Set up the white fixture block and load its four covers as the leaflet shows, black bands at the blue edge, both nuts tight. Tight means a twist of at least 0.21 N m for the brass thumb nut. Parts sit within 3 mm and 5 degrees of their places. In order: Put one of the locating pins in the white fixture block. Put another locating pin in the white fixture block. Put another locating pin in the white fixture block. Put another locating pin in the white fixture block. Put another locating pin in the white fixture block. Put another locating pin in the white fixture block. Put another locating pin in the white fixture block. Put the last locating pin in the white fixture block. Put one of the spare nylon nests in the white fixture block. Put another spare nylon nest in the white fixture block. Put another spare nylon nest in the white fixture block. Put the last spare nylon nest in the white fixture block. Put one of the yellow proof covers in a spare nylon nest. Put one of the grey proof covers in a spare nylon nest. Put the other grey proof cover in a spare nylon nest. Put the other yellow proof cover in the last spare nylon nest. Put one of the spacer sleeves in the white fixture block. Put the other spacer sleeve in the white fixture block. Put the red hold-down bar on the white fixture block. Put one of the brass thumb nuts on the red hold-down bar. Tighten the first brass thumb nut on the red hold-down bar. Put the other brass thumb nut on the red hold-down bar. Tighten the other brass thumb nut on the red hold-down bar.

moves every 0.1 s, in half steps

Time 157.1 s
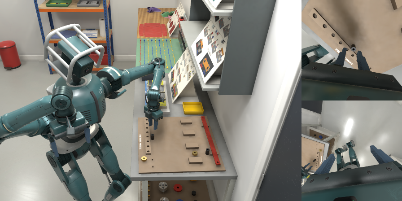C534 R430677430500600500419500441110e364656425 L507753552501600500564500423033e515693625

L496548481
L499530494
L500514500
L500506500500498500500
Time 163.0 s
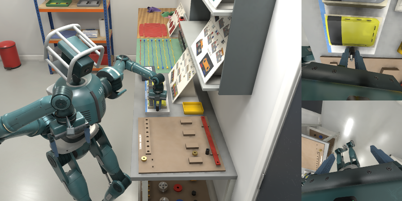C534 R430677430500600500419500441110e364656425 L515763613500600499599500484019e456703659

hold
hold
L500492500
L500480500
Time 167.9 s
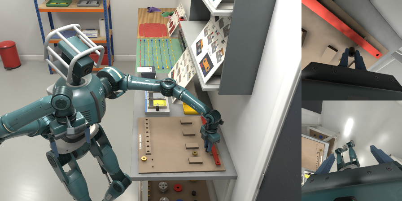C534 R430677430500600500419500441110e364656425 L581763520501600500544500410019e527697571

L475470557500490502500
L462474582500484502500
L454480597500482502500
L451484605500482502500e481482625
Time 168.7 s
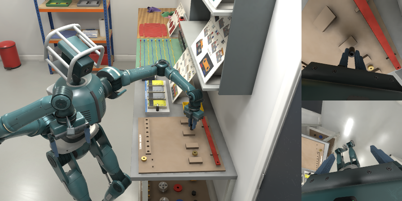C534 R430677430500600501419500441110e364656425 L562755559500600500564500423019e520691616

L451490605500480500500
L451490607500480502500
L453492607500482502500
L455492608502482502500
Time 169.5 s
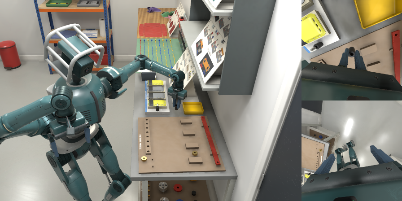C534 R430677430500600500419500441110e364656425 L543751603501600499583499444019e488698650

L459492608500482502500
L461492608502482500500
L463490608502482500500
L465490611502482500500e423518517
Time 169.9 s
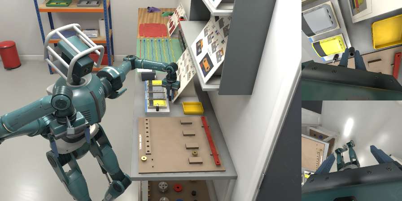C534 R430677430500600500419500441110e364656425 L536750623500600500589500454019e469703657

L467490611500480500500
L467492609500480500500e436490511
L469492611502482500500
L471490611502482500500
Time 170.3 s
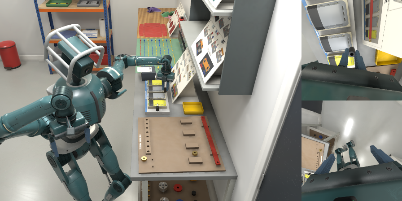C534 R430677430500600500419501441110e364656425 L528748649500600500595500468019e455703659

L473490612500482500500
L473492614500480500500e472498501
L473492612502482500500e482500500
L473492612502482500500e492494501
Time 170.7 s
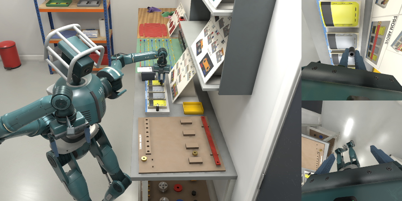C534 R430677430500600500419500441110e364656425 L522746672500600500598500481019e449702659

L475492610502482500500e496494500
L475494608500482500500
L475496606502482500500
L476500602502482500500
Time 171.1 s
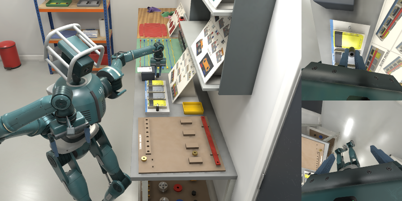C534 R430677430500600500419500441110e364656425 L516745694500600499600500494019e450700660

L480504588502486500500
L486510571502488500500
L493516545
L497518522
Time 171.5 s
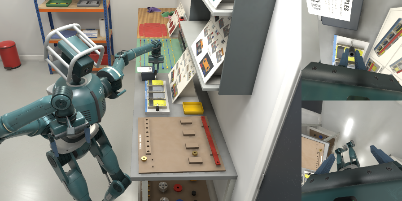C534 R430677430500600500419500441110e364656425 L513747707500600500600500501019e455698660

L501512506
hold
L502500500
hold
L500500500500498500500
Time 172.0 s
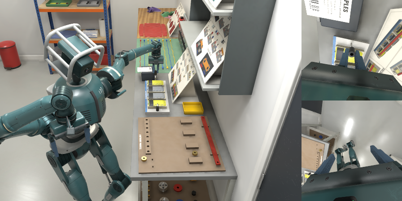C534 R430677430500600500419500441110e364656425 L513748708500600500600500501019e456698659

L498506498
L498514498
L500520500e496514498
L500524500e498518498
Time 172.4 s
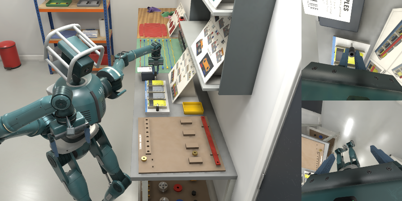C534 R430677430500600500419500441110e364656425 L512751708500600500600500502019e455700659

L500536500
L500544500
L500546500
L502544500
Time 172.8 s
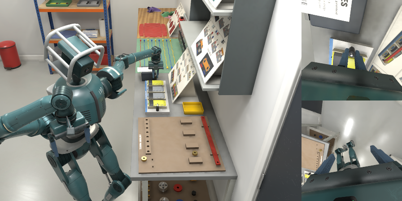C534 R430677430500600500419500441110e364656425 L512760707500600500600500502019e456703659

L502534500
L500522500
hold
L500504500
L500504500500500500500
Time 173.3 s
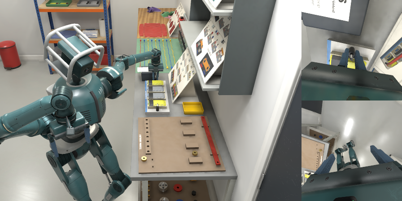C534 R430677429500600500419501441110e364656425 L512764707500600500600500502019e456705659

hold
L502504500500500500514
L502504500500500500511
hold
hold
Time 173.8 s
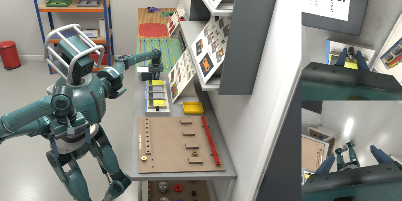C534 R430677430500600500419500441110e364656425 L513764707500600500600500502030e456705659

L498496500
L498486500
L500476498
L501470488
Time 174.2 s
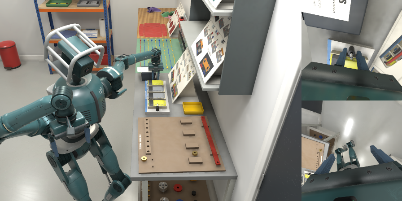C534 R430677430500600500419500441110e364656425 L513763707500600500600500502030e455704659

L505470470500500500504e484498502
L513476439
L521484410500500500497
L523490394
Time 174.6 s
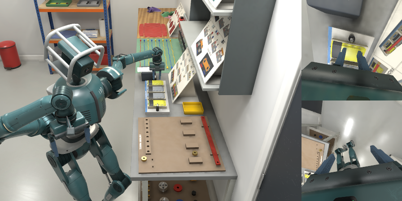C534 R430677430500600500419500441110e364656425 L515757696500600501600500502032e450704659

L523494386e476512497
L524498384
L526502382
L526504382e510508499
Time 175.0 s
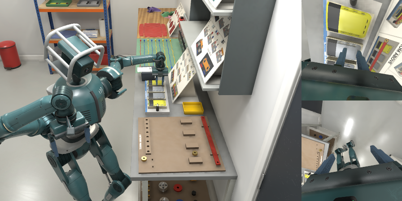C534 R430677430500600500419500441110e364656425 L520756676500600501600500502031e447705659

L528502382e522512499
L530502385498498500505
L532502385498498500503
L534502385
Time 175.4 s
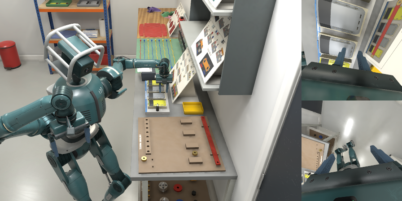C534 R430677430500600500419500441110e364656425 L527756649500600501600500503035e453706659

L537502388e563498495
L541502390e574498491
L545500392498500500500e582492485
L549500393e591484478
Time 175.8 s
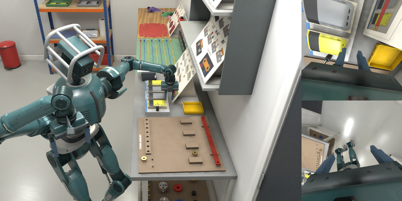C534 R430677430500600500419500441110e364656425 L534756629500600501600500503034e468705657

L551502393e594478473
L555502396498500500504e595476465
L558502400
L562500401
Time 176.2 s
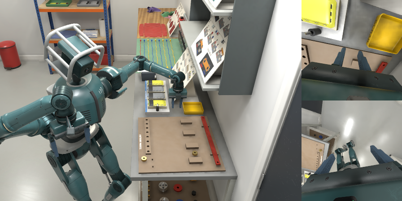C534 R430677430500600500419500441110e364656425 L547757604500600500600500503038e488700650

L562502401
L566502403
L568502405
L569500405500498498503
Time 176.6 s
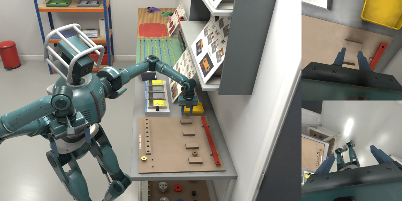C534 R430677430500600500419500441110e364656425 L561757584500600500600500503038e507693635

L569500407
L571502408e564482399
L569504411498500500497e554488398
L569506411e547496391
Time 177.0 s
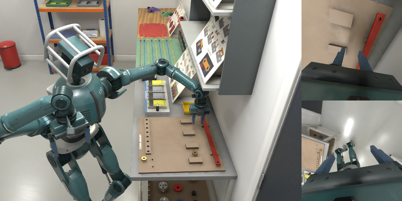C534 R430677430500600500419500441110e364656425 L575757565500600500600500504038e521690614

L564510417e539504388
L557512424
L547514441
L533516462
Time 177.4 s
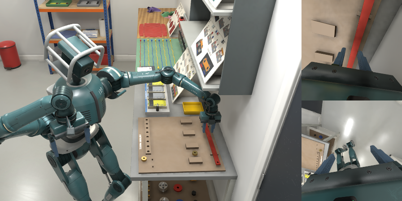C534 R430677430500600500419500441110e364656425 L587760549500600500600500504038e527692592

L518516480
L507510493
hold
hold
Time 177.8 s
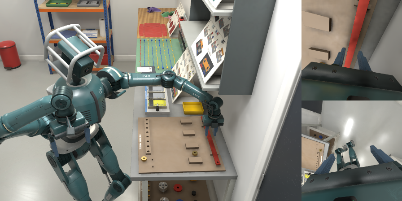C534 R430677430500600500419500441110e364656425 L589762547500600500600500504038e528694587

L502508502
L502516502
L500526500
L498532500
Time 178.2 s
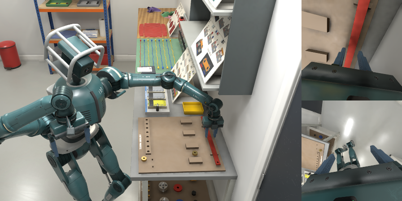C534 R430677430500600500419500441110e364656425 L590765547500600500600500504038e528695587

L498528500
L500518500
hold
L500502500
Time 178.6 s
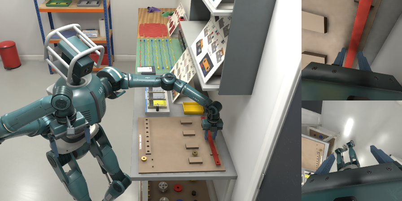C534 R430677430500600500419500441110e364656425 L590769547500600500600500504038e528697586

hold
L500500500500500498462
hold
hold
hold
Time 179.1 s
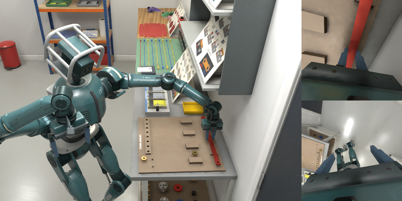C534 R430677430500600500419500441110e364656425 L590769547501600500600499504024e528697586

hold
hold
L498494502
L494484503
L477472507
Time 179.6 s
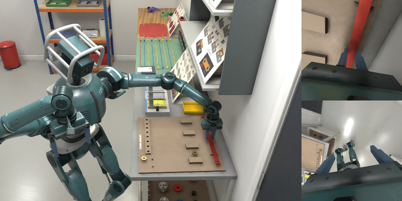C534 R430677430500600500419500441110e364656425 L589768547501600500600499504024e528696588

L448466514
L419464523
L402468527500502502500
L394472530
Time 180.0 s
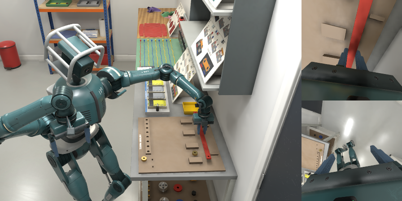C534 R430677430500600500419500441110e364656425 L574761551502600500600498504024e524690605

L392476530
L392478532
L391478534
L394478542
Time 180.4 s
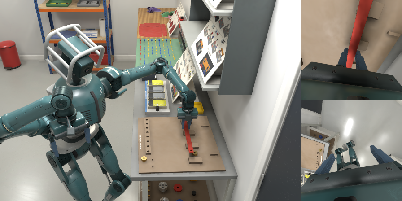C534 R430677430500600501419500441110e364656425 L552757557502600500600498503024e517690622

L401480553
L410482566500502502500
L419482575
L429484586
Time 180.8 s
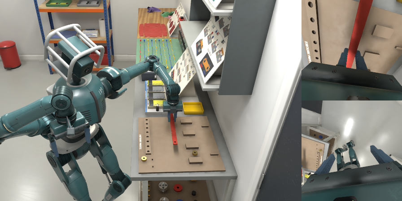C534 R430677430500600501419500441110e364656425 L533753570501600499600499503024e503694639

L440484596e401540573
L450486603e392550566
L459488606
L469490609
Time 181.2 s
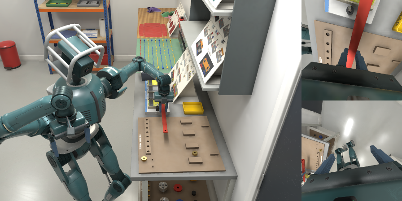C534 R430677430500600500419500441110e364656425 L522750590501600499600499502024e481703653

L475492612
L481494615e392496528
L488492615e403478521
L492492616e414484512
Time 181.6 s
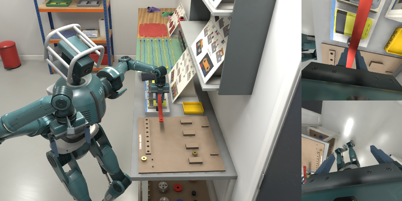C534 R430677430500600500419500441110e364656425 L518749613500600499600500502024e459705659

L493492614e423478507
L493494614e431476504
L493494612e448484500
L493496608e458500497
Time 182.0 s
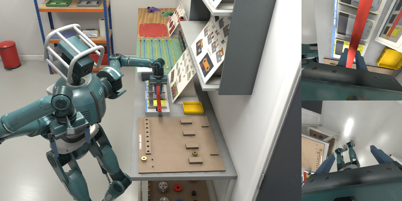C534 R430677430500600500419500441110e364656425 L516748636500600499600500502024e445701659

L494500606
L495506598
L494510582
L497514558
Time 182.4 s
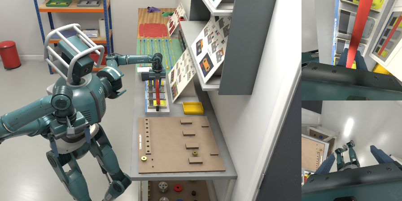C534 R430677430500600500419500441110e364656425 L514749654500600499600500502024e440701659

L498516532
L499514512
L500506504
L500500500500502500500
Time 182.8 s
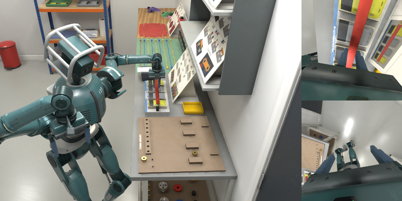C534 R430677430500600500419500441110e364656425 L514752660500600500600500503024e439701659

hold
hold
L500504498e498508500
L498508498e496508500
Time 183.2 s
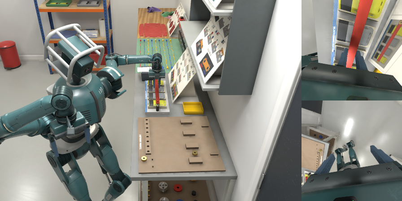C534 R430677430500600500419500441110e364656425 L514752660500600500600500502024e439701659

L498506498e496506500
hold
hold
hold
L500500500
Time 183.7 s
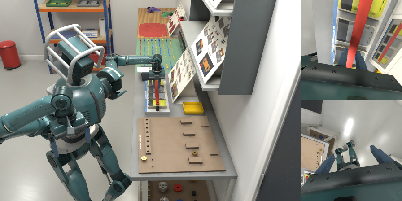C534 R430677430500600500419500441110e364656425 L514753660500600500600500502024e439702659

L500502500
L500506500
L500508500
L500518500
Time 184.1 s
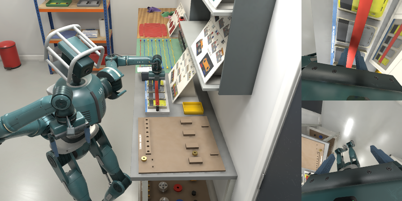C534 R430677430500600500419500441110e364656425 L514755660500600500600500502024e439702659

L500528500
L500528500
L500520500
hold
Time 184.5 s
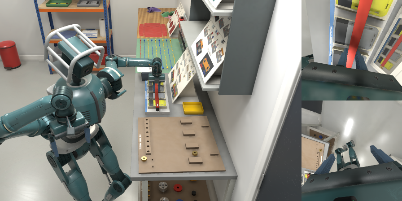C534 R430677430500600500419500441110e364656425 L514760660500600500600500502024e439703659

hold
L500502500
hold
L500504500500498500515
L500504500500498500510
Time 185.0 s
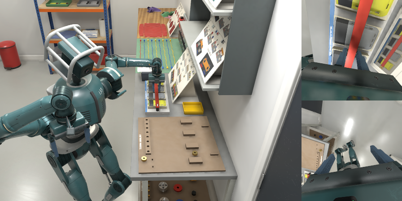C534 R430677430500600500419500441110e364656425 L514760660500600499600500503034e439703658

hold
hold
L500496500
L500488498
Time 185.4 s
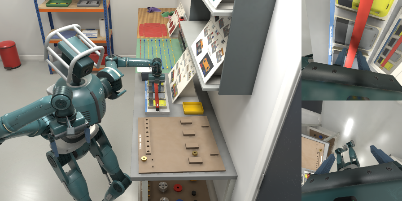C534 R430677430500600500419500441110e364656425 L514760660500600500600500503034e439703658

L501480494e498500500
L507476477500502500500e504500500
L515476455500502500504e518500502
L527482427e534498504
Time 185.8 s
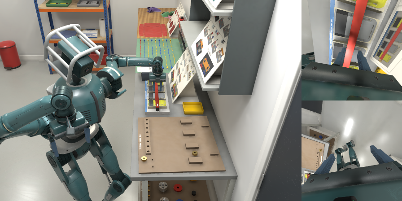C534 R430677430500600500419500441110e364656425 L516755654500600500600500502038e440703659

L533488405e544500505
L536492396500502500500e560498503
L534496395e564496502
L535498393500502500500e573494498
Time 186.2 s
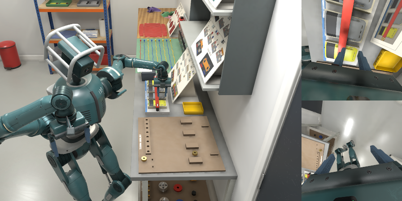C534 R430677430500600500419500441110e364656425 L523753635501600500600499501038e452703659

L535500393498502500500e579496493
L537500394498502500503e586496488
L537500394500502500500e597490479
L537502394500502500500e598488473
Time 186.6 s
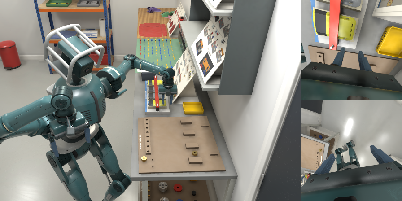C534 R430677430500600500419500441110e364656425 L531754610500600500600500499041e470701657

L537502394
L536500396498502500500
L537500394498504500500
L537500394500504500503
